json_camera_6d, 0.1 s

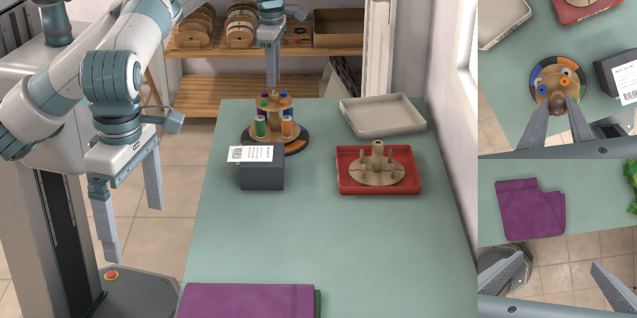R -161 105 1098, 5 84 53, -36 51 -78, 128. L 93 -216 1911, 5 84 53, -28 53 -80, 31. Base. Camera 1031, -5 -84 -53
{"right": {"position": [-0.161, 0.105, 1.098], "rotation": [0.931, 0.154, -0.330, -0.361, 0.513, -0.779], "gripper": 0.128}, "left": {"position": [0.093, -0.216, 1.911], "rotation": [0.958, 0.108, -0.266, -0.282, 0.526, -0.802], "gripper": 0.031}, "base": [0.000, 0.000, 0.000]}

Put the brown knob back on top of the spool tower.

{"right": {"position": [-0.161, 0.105, 1.098], "rotation": [0.931, 0.153, -0.330, -0.361, 0.514, -0.778], "gripper": 0.128}, "left": {"position": [0.093, -0.213, 1.913], "rotation": [0.958, 0.109, -0.265, -0.282, 0.527, -0.802], "gripper": 0.000}, "base": [0.000, 0.000, 0.000]}
